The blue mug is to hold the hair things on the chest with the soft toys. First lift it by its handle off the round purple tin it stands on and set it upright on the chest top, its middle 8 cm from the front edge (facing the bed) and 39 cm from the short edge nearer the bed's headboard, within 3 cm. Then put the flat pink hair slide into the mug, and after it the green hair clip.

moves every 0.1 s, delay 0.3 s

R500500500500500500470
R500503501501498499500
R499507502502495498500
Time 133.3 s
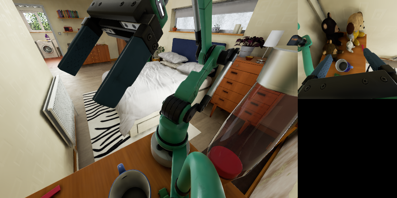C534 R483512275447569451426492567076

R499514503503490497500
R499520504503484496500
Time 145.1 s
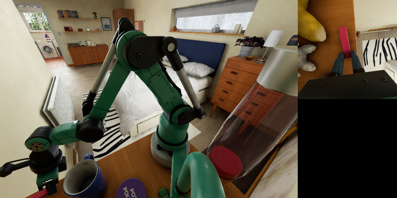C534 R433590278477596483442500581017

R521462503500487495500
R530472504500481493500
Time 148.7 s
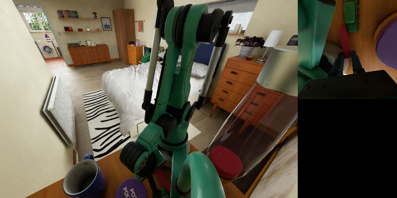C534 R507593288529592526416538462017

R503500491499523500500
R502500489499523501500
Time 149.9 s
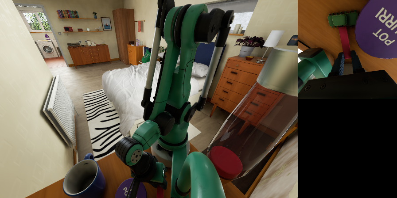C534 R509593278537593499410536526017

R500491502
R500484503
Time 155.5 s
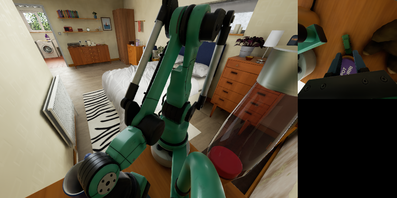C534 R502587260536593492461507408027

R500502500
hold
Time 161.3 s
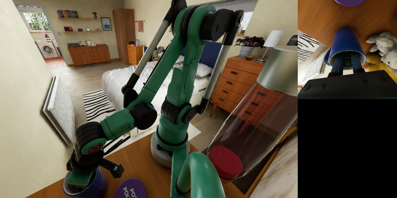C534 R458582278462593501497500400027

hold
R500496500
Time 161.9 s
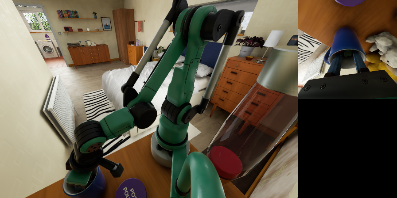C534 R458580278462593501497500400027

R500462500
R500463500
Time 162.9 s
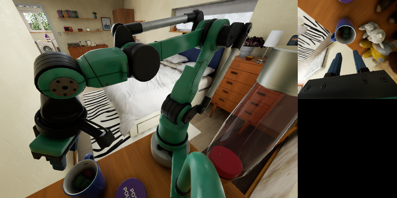C534 R458555278462593501497500400027

hold
hold
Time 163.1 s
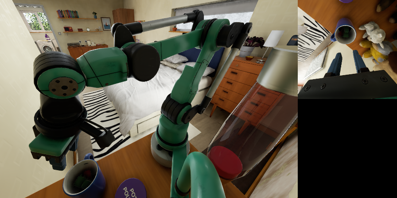C534 R458555278462593501497500400027

hold
hold
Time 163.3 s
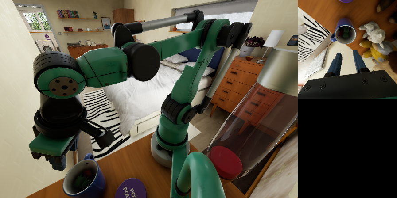C534 R458555278462593501497500400027

hold
hold
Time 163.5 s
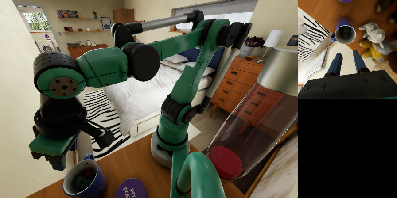C534 R458555278462593501497500400027

hold
hold
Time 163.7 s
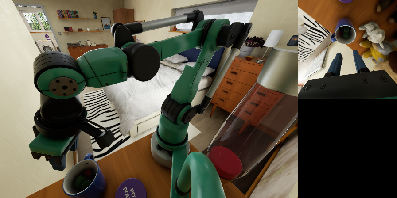C534 R458555278462593501497500400027

hold
hold
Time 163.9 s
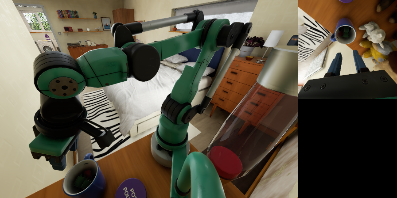C534 R458555278462593501497500400027

hold
hold
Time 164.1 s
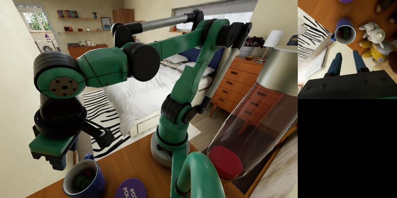C534 R458555278462593501497500400027

hold
hold
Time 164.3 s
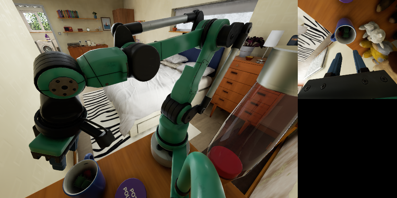C534 R458555278462593501497500400027

done
